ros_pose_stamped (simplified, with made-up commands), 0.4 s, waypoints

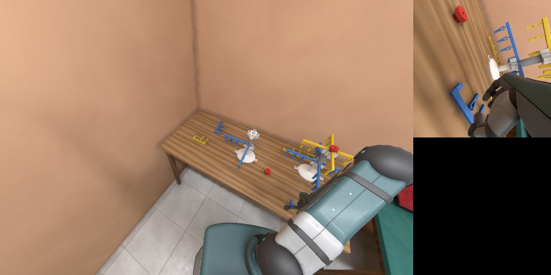R 346 -327 48, -13 -39 -91, 94 -33 0, 17, tips 17 25 106, 17 70 107, 7 43 74. Base. Head 8 46. Camera 19 184 882, 68 9 -72, 13 -99 0
pose: {position: {x: 0.3457, y: -0.3275, z: 0.0481}, orientation: {x: 0.797, y: 0.566, z: -0.171, w: 0.122}}
gripper: {position: 0.0168}
thumb: {thumb_x: 0.0168, thumb_y: 0.0247, thumb_z: 0.1064}
index: {index_x: 0.0171, index_y: 0.0695, index_z: 0.1075}
middle: {middle_x: 0.0066, middle_y: 0.0434, middle_z: 0.0744}
base: {forward: 0.0000, left: 0.0000, turn_left: 0.000}
head: {pan: 0.133, tilt: 0.810}

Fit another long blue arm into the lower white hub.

pose: {position: {x: 0.3456, y: -0.3283, z: -0.0014}, orientation: {x: 0.798, y: 0.565, z: -0.172, w: 0.122}}
gripper: {position: 0.0169}
thumb: {thumb_x: 0.0171, thumb_y: 0.0239, thumb_z: 0.1068}
index: {index_x: 0.0170, index_y: 0.0696, index_z: 0.1075}
